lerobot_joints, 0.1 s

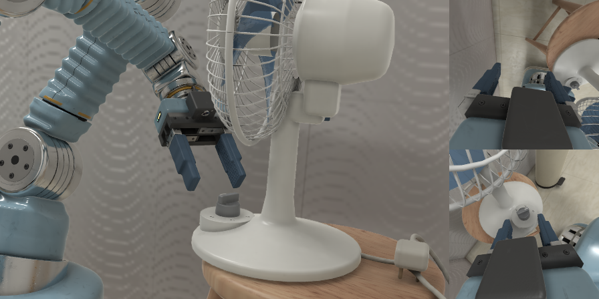R joints -61 42 5 93 -57 94 128, 402 85 525, 54 -57 -62, -73 -69 0, 56. L joints -6 18 0 70 -20 94 5, 515 285 605, 0 0 -100, 0 -100 0, 94. Torso joints 34. Camera 619 -670 718, -26 95 -19, 96 27 7
{"right_j1.pos": -60.8, "right_j2.pos": 41.5, "right_j3.pos": 4.8, "right_j4.pos": 93.3, "right_j5.pos": -56.6, "right_j6.pos": 94.5, "right_j7.pos": 127.7, "right_grip.pos": 60, "left_j1.pos": -5.8, "left_j2.pos": 18.1, "left_j3.pos": 0.0, "left_j4.pos": 69.9, "left_j5.pos": -20.0, "left_j6.pos": 93.9, "left_j7.pos": 4.7, "left_grip.pos": 100, "t1.pos": 34.4}

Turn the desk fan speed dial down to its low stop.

{"right_j1.pos": -60.5, "right_j2.pos": 42.2, "right_j3.pos": 4.1, "right_j4.pos": 92.7, "right_j5.pos": -56.5, "right_j6.pos": 94.9, "right_j7.pos": 128.2, "right_grip.pos": 49, "left_j1.pos": -5.8, "left_j2.pos": 18.1, "left_j3.pos": 0.0, "left_j4.pos": 69.9, "left_j5.pos": -20.0, "left_j6.pos": 93.9, "left_j7.pos": 4.7, "left_grip.pos": 100, "t1.pos": 34.4}
